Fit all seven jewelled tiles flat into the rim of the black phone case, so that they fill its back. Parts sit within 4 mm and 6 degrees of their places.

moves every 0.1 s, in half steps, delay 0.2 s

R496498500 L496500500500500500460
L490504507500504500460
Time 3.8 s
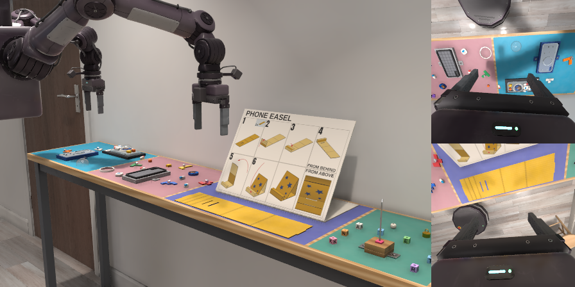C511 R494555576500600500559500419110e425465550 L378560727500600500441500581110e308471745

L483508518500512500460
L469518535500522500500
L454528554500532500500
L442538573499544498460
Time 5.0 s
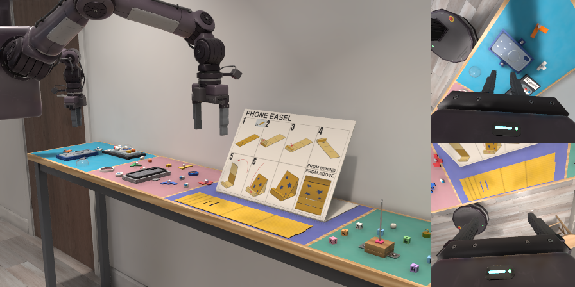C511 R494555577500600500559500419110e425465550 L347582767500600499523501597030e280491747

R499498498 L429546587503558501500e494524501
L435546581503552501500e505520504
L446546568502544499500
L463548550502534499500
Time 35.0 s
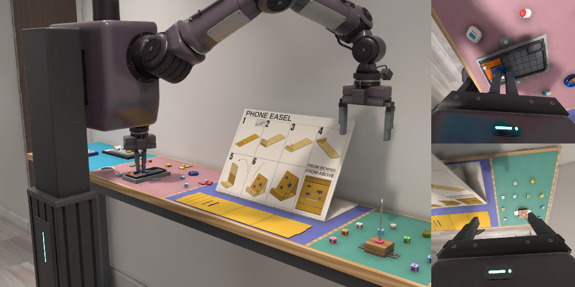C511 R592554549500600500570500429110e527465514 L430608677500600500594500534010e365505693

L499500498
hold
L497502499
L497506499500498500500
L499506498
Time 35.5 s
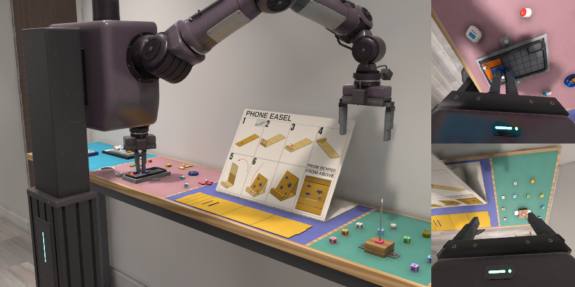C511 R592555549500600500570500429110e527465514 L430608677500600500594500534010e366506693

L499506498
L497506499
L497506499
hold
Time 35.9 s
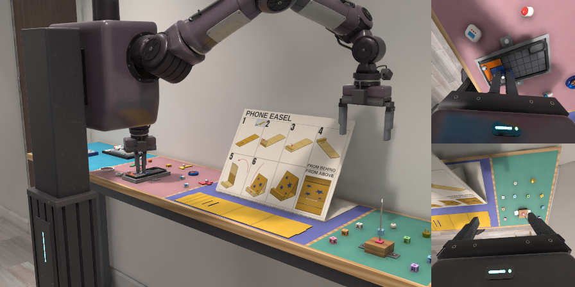C511 R592555549500600500570500429110e527465514 L430610677500600500594500535010e366506693

hold
hold
L498502501500500500510
L498502501500500500506
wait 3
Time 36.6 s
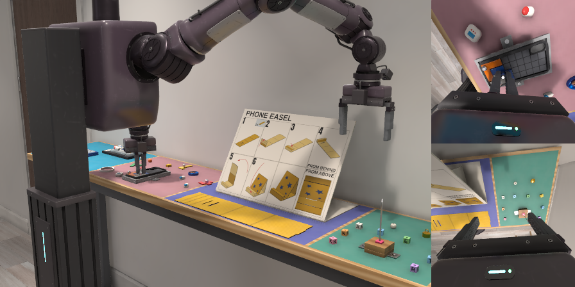C511 R592555549500600500570500429110e527465514 L430610677500600500594500535010e366506693

hold
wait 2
L497492499
L497478499e498488501
L502460504499498498514e493480499
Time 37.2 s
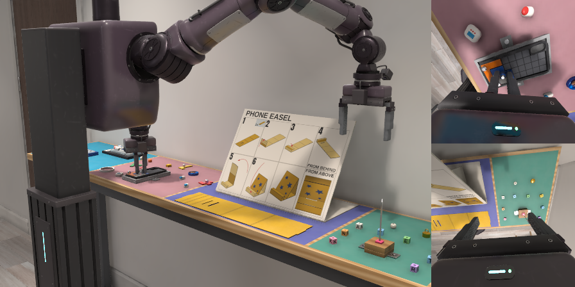C511 R592555549500600500570500429110e527465514 L430611677500600500594500535016e366506693

L507446508500494500500
L522448524500484500500
L544466547500470500500
L563484570500456500500
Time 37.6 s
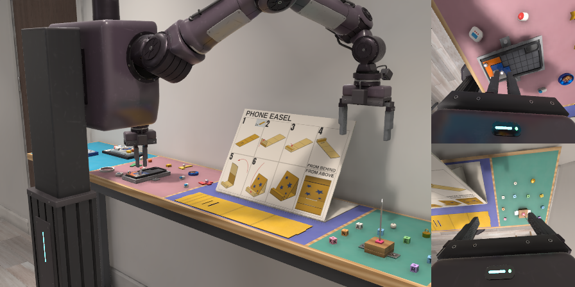C511 R592555549500600500570500429110e528465514 L430603678500600500593500537016e365503692

L578494585500448500500
L584498591500444500500e584498516
L584500591500444500500e591498512
L578500585500446500500e591504505
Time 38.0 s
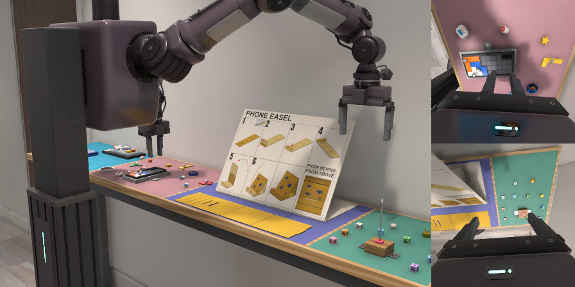C511 R592555549500600500570500429110e528465514 L442598690500600500581500559030e376502695

Re503502505 L568506575502452499500e583510498
L550522559502464499500
L531542536501478497500
L512556518502488499500
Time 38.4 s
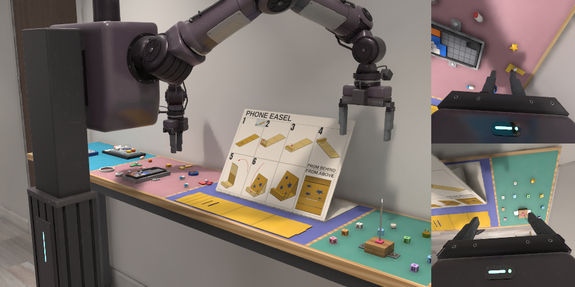C511 R592555549500600500570500429110e527465514 L462599711499600500545501589030e395502697

L502558508
L496548502
L495534498
L497520499
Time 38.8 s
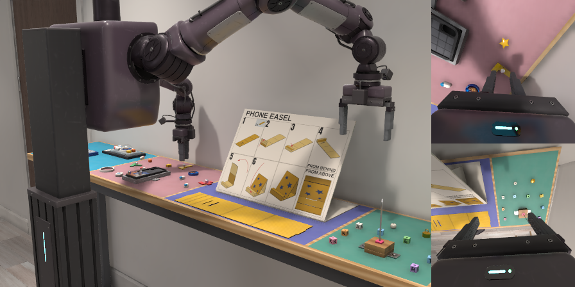C511 R592555549500600500570500429110e527465514 L467610716500600500535500594030e403509695

L497508499
hold
hold
hold
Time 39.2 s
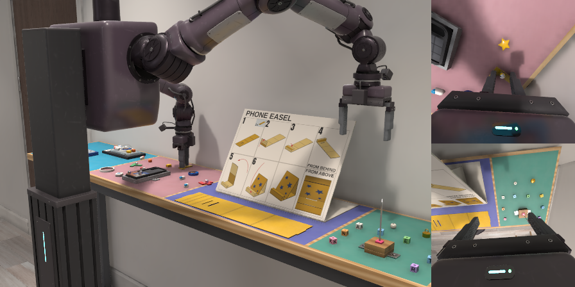C511 R592555549500600500570500429110e527465514 L467615716500600500535500594030e404511695

L496498497499500498490
L496498497499500498470
L496498497500500500500
L497498499
hold
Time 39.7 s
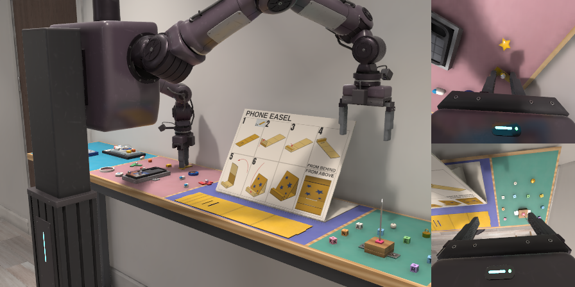C511 R592555549500600500570500429110e527465514 L467615716500600500535500594026e403511695

hold
hold
L497496499
L497482499
L496466500500502500500
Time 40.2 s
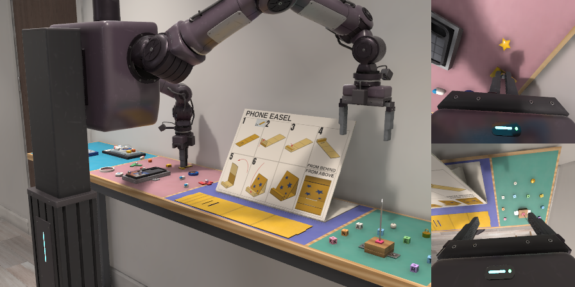C511 R592555549500600500570500429110e527465514 L467615716500600500535500594010e404511695

L493452495500512500500
L490446490500528500500
L487456484500546500500e488468502
L481474478500562500500e488468504
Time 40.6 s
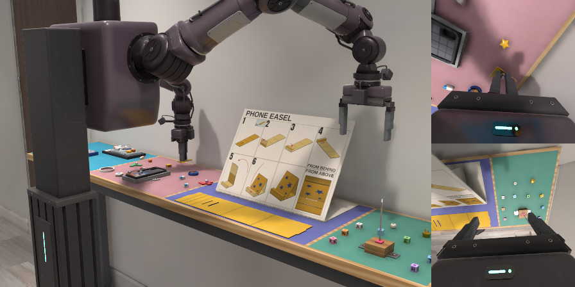C511 R592555549500600500570500429110e527465514 L466607715500600500541500591010e401508696

L480486476500570500500e488478502
L480494476500570500500
L479498475500570500500
L480498476499570498500
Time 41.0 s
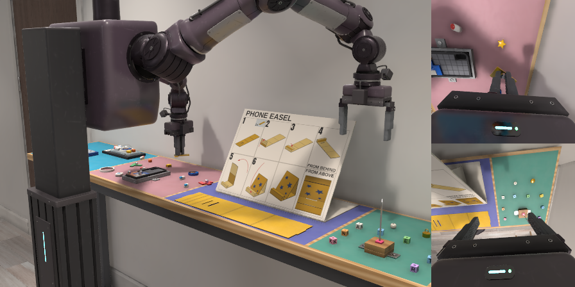C511 R592555549500600500570500429110e527465514 L463601711500600500579500561010e397501696

L478500476499570498500
L480498476500570500500
L480500476500572500500e493484499
L479500475500572500500e493482499
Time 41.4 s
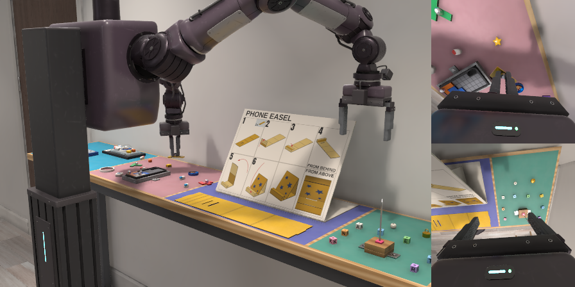C511 R592555549500600500570500429110e527465514 L459601705501600500599499511010e392499697

L479498475500570500500e493486499
L480498476500570500500
L479500475500570500500
L482500476499570498500
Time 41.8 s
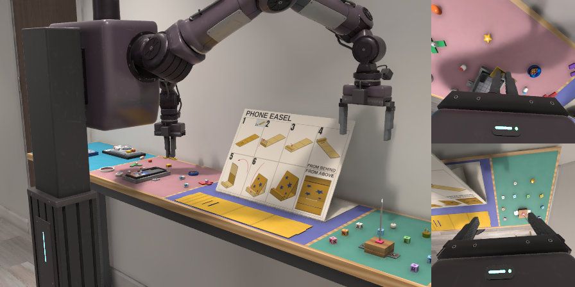C511 R592554549500600500570500429110e527465514 L455601700500600500591500458010e390496696

L480500476499570498500e484504500
L479498477500572500500e488506499
L479498475500572500500e488508499
L482498476502570499500e482510501
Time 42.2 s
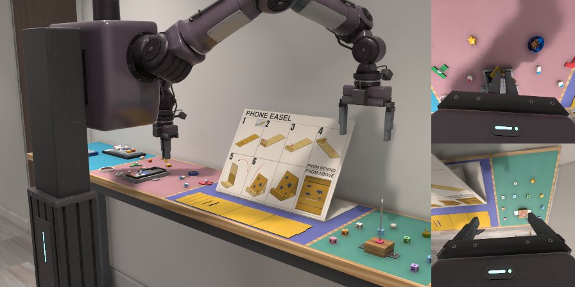C511 R592555549500600500570500429110e527465514 L451601695501600499555499417010e386495696

L480502476500568500500
L481506478500562500500e487512500
L486512483499552498500e493520499
L488518486500538500500e498512501
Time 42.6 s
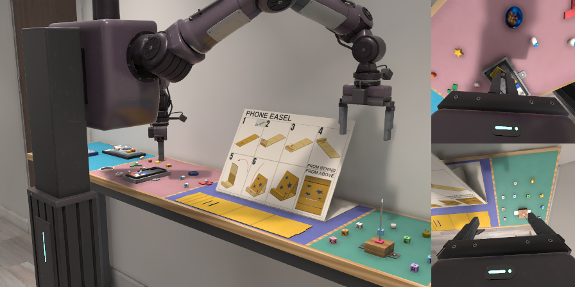C511 R592554549500600500570500429110e528465514 L447602689500600499505499400010e382496696

L493522492500520500500e510510501
L496522497e514510501
L497518499e510506501
L498512501
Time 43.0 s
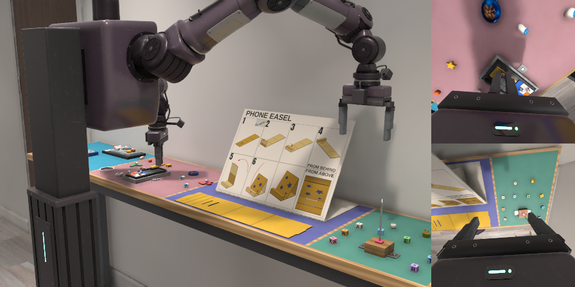C511 R592554549500600500570500429110e527465514 L445606687500600499481499402010e381499696

hold
hold
hold
L499502498
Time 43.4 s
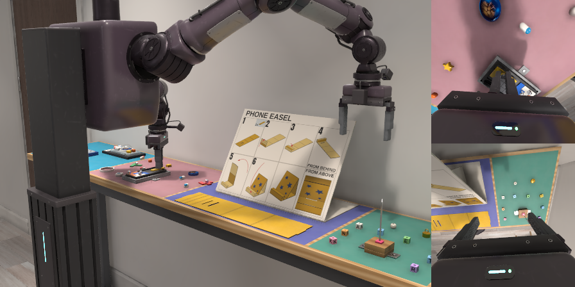C511 R592554549500600500570500429110e527465514 L445608687500600499481499402010e382500696

L501504497500502500500
L501506497
L499506498
L498506501
L498506501
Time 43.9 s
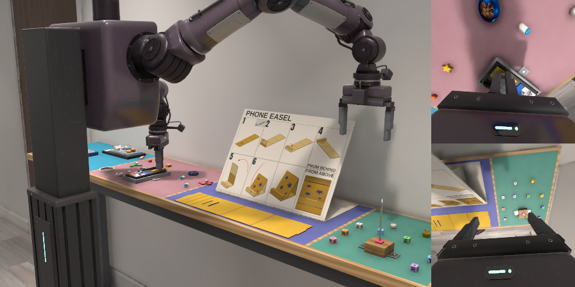C511 R592555549500600500570500429110e527465514 L446609687500600499480499402010e383501696

hold
hold
L497500499500500500510
L497500499500500500506
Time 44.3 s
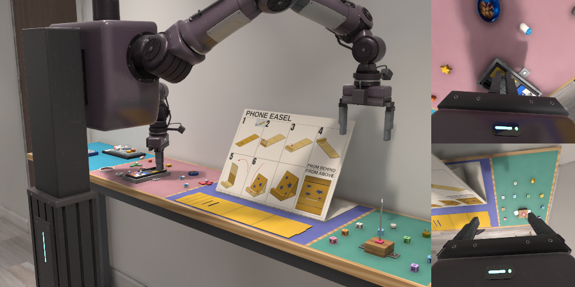C511 R592555549500600500570500429110e527465514 L446610687500600499480499402010e384501696

hold
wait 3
L497496499
L497484499
L496468502499498498514
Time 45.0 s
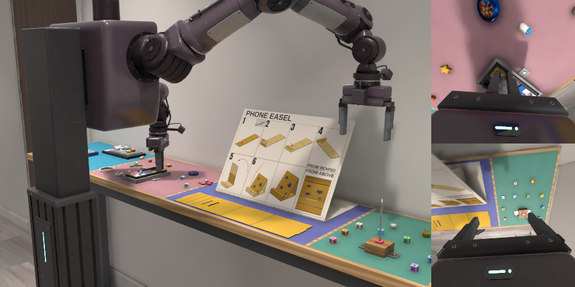C511 R592555549500600500570500429110e527465514 L446610687500600499480499402016e384501696

L494454506499496498500
L487446514500490500500
L472456536500474500500
L455474561500458500500
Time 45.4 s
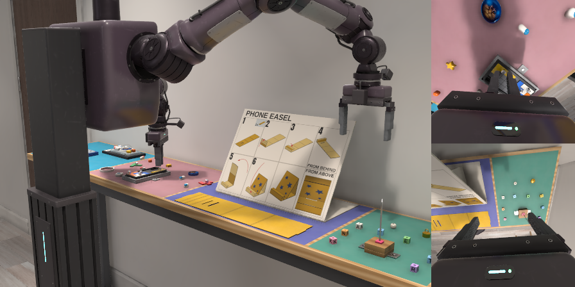C511 R592555549500600500570500429110e527465514 L445604687501600499482499402020e380499696

L442488582500444500500
L432498594501436502500e452502487
L429500595501434502500e464502488
L431502592500436500500e467504489
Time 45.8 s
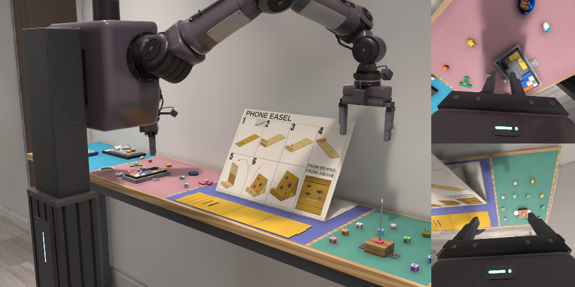C511 R592555549500600500570500429110e527465514 L437597700501600499512499401030e369498694

L439506581500442500500
L450516568501452502500
L468536545501468502500
L481552524503482501500
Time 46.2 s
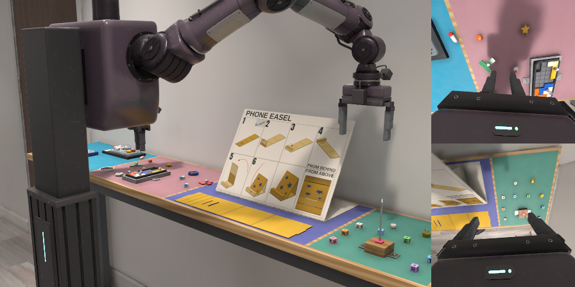C511 R592554550500600500570500429110e528465514 L422598720501600499557499418030e361499691

L491554509
L498550501
L499538498
L499526498
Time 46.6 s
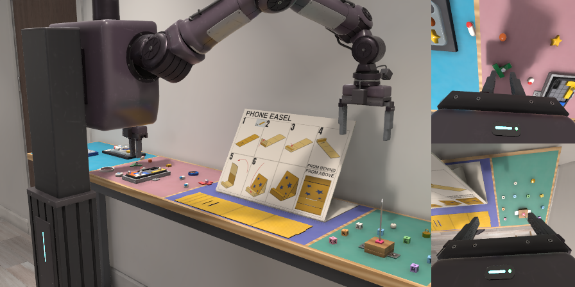C511 R592554550500600500570500429110e528465514 L418608727500600500570500429030e363502692

L499512498
hold
hold
L499498498500500500470
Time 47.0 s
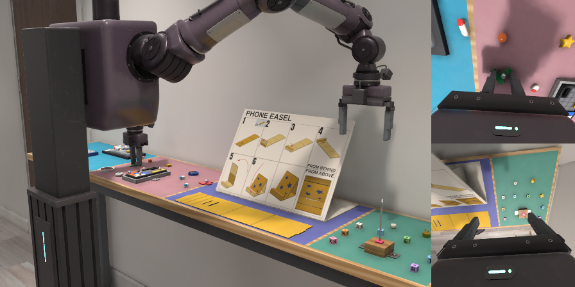C511 R592554550500600500570500429110e528465514 L418615727500600500570500429030e366504693

hold
hold
hold
hold
hold
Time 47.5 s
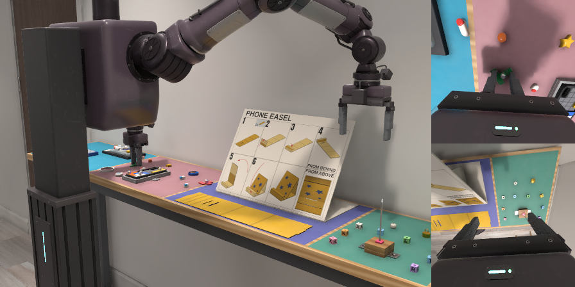C511 R592554550500600500570500429110e528465514 L418615727500600500570500429020e366504693

L497498499
L497486499
L499470498
L500452496499498498500
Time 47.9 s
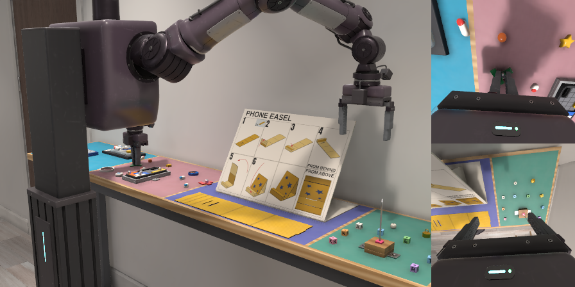C511 R592554550500600500570500429110e528465514 L418615727500600500570500429010e365504693

L501440490500494500500
L508440477500486500500
L517448459500474500500
L530464434498458501500e502490499
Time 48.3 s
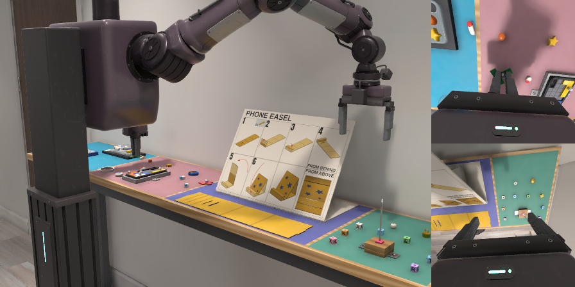C511 R592554550500600500570500429110e528465514 L418604726501600501573500431010e361502691

L542484409498442501500e512492505
L548494396500434500500e523498508
L549498394500432500500
L542498402500438500500
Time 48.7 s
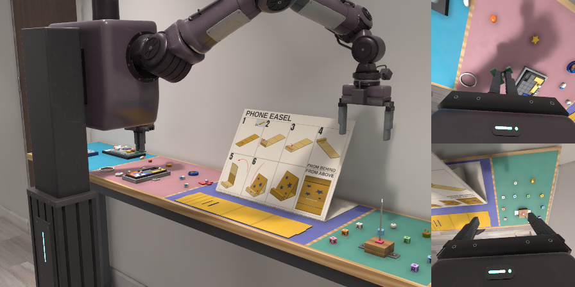C511 R592554550500600500570500429110e528465514 L426597710500600500592500462010e360500690

L537500414497444499500
L528508435497456499500
L520518453500468500500
L511528474500482500500
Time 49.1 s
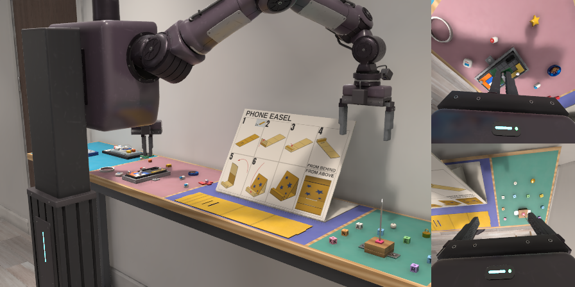C511 R592554549500600500570500429110e528465514 L436597689500600500600500506010e366501693

L502536487499492498500
L498534496
L497526499e517502502
L498520501e515498503
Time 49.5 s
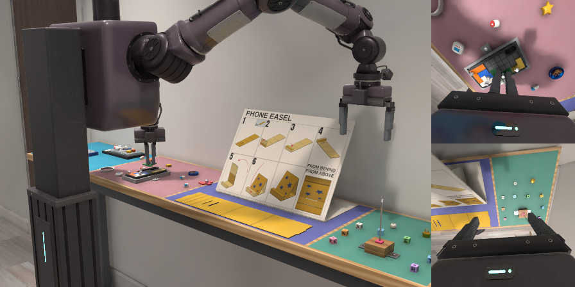C511 R592555549500600500570500429110e527465514 L438604684500600500598500518010e371503695

L498512501e507504501
L497506499
hold
hold
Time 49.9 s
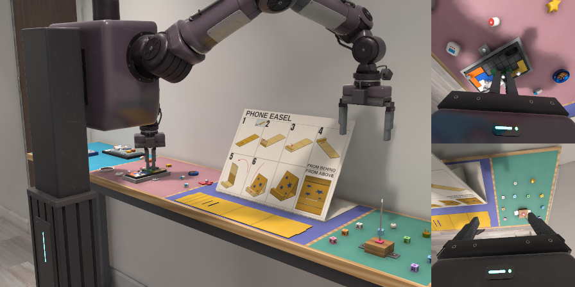C511 R592555549500600500570500429110e528465514 L438608684500600500598500518010e373504695

L497502499
L498506501500502500500
L498506501
L497506499
L497506499
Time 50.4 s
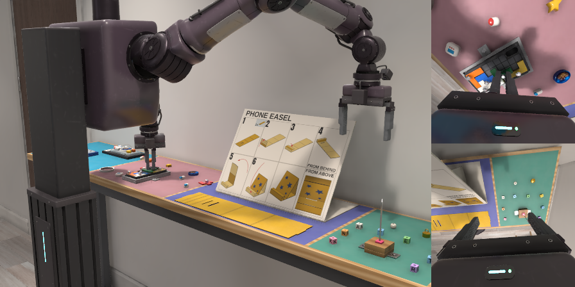C511 R592555549500600500570500429110e528465514 L438609684500600500599500517010e373504695

L497506499
hold
hold
L497500499500500500510
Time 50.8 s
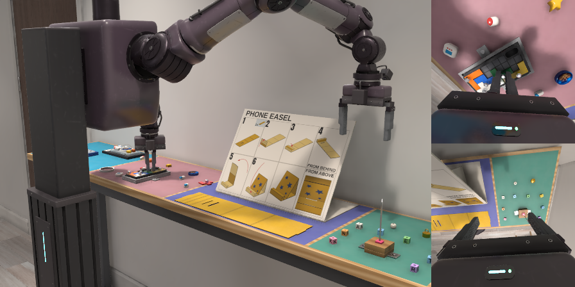C511 R592555549500600500570500429110e528465514 L438611684500600500599500517010e374505695

L497500499500500500506
hold
hold
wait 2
L498498501
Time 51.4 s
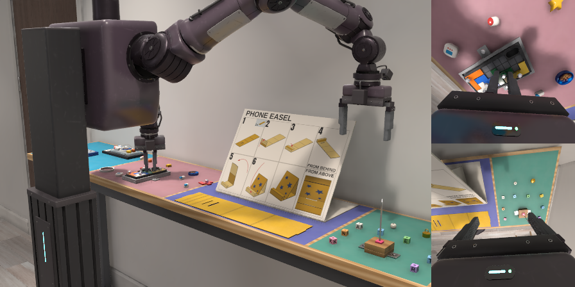C511 R592554549500600500570500429110e528465514 L438611684500600500599500517017e374505695

L498484501
L500466500500500500514
L506450494
L518444488
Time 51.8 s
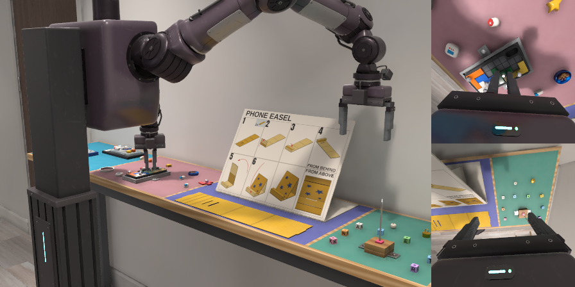C511 R592555550500600500570500429110e528465514 L438608684500600500599500517016e373505695

L548456476500498500500
L579476462500496500500
L600492450500494500500e618494509
L612498446500494500500
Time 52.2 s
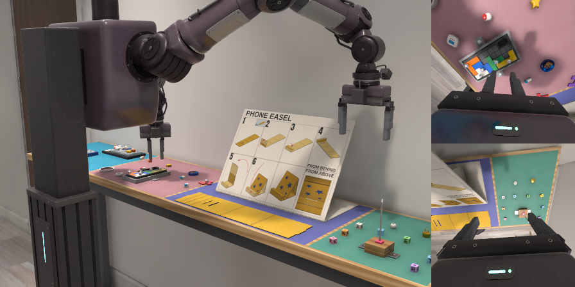C511 R592554549500600500570500429110e528465514 L446598680500600500598500518030e377501696

L615498444500496500500
L612498442500496500500
L601502447500494500500
L587510455
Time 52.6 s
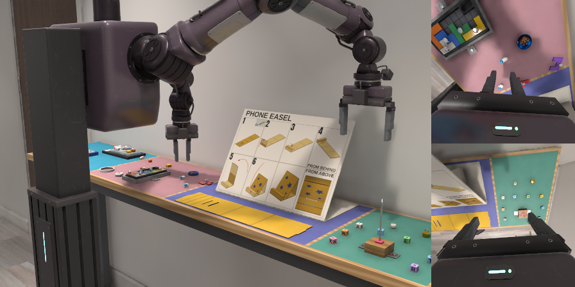C511 R592555549500600500570500429110e527465514 L471598668500600500598500522030e405502695

L561530469499498498500e569516467
L536550483
L512558493
L499556498
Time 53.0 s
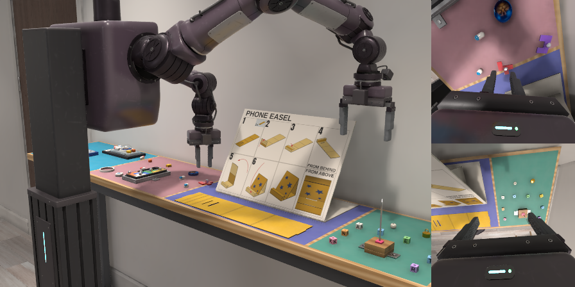C511 R592555549500600500570500429110e527465514 L489603659499600500597501525030e425505688

L498542501
L498528501
L497514499
hold
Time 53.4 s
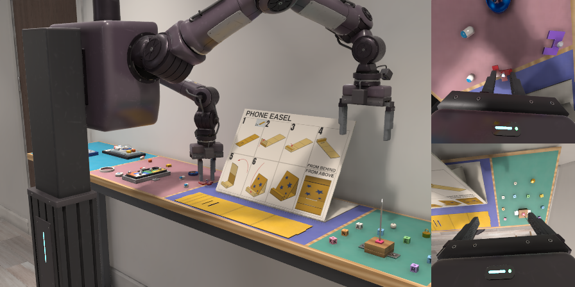C511 R592554550500600500570500429110e527465514 L490614659499600500597501525030e429511685

hold
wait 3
L496498502
hold
hold
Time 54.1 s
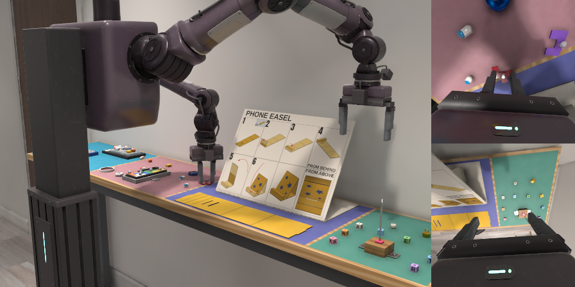C511 R592555549500600500570500429110e527465514 L490615659500600500597500525030e429512685

hold
L497498499500498500470
hold
hold
hold
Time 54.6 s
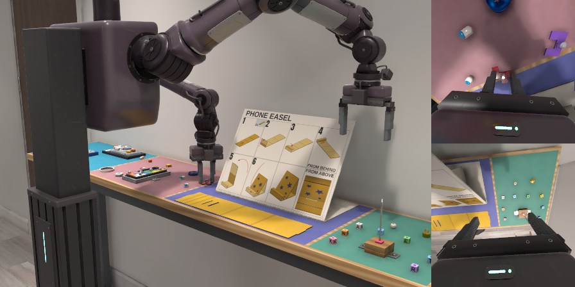C511 R592555549500600500570500429110e527465514 L490615659500600500597500525030e429512685

hold
hold
hold
hold
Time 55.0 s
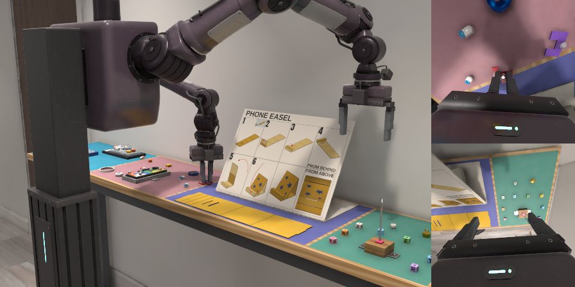C511 R592555549500600500570500429110e527465514 L490615659499600500597501525011e429512685

L497490499
L496476500
L495458503
L492444502
